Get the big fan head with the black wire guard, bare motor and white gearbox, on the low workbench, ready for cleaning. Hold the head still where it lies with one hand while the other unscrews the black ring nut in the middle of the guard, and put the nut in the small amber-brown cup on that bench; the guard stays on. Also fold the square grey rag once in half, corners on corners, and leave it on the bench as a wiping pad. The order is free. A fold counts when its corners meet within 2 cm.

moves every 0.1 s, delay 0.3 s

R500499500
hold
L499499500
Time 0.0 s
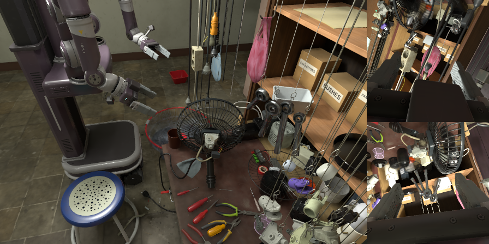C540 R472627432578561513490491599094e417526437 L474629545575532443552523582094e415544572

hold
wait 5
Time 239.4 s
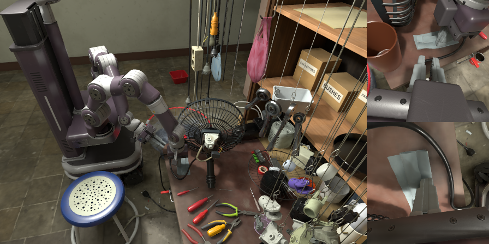C540 R494726439504600508400504492000e452614448 L477709456579554471466500406013e409622507

R503499501500500500506
R504499501
R504499501500500500508
R504499501
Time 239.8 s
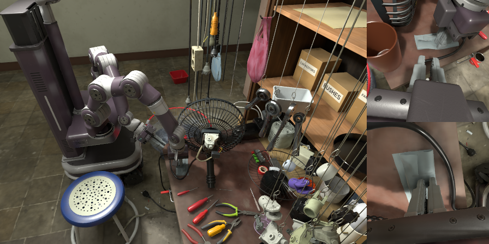C540 R495726439503600509400504492016e453615448 L477709456579554471466500406013e409622507

R504499501
R503499500
hold
hold
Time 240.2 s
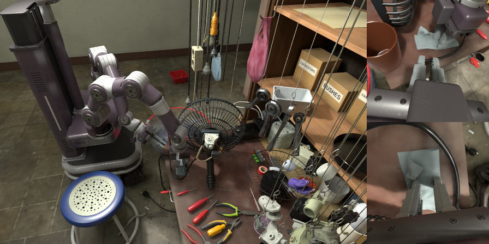C540 R497726439503600509400504492024e454615448 L477709456579554471466500406013e409622507

hold
R501499501500500499507
R503499501500500499514
R503499501
R503499501500500500507
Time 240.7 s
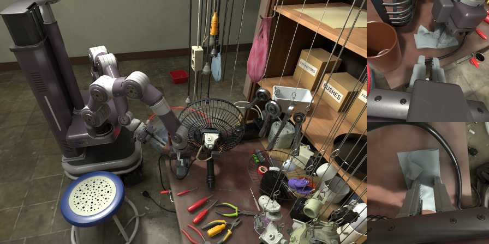C540 R497726439503600509400504492025e454615448 L477709456579554471466500406013e409622507

R504499500
R504499500
hold
hold
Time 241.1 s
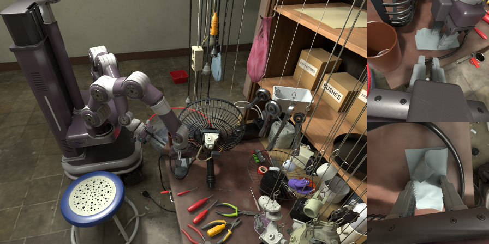C540 R499726439504600509400504492045e455616448 L477709456579554471466500406013e409622507

hold
R500495500
R500490500
R497485500
R495483501
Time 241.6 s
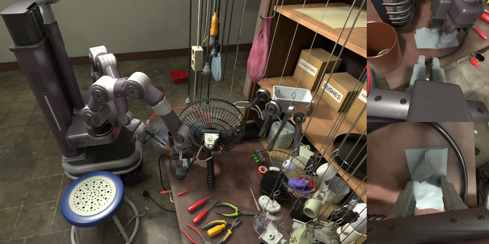C540 R500726439504600509400505492045e455616448 L477709456579554471466500406013e409622507

R496488501
hold
R499499500
hold
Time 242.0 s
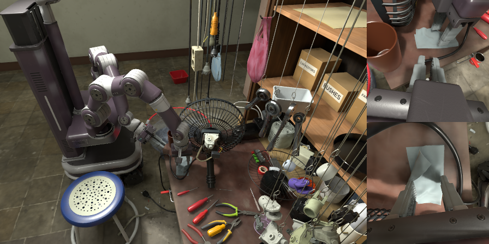C540 R499720439504600509400505492045e452612449 L477709456579554471466500406013e409622507

R499499499500501500485
R497500496499507500500
R494500492499514500475
R493500490499518499500
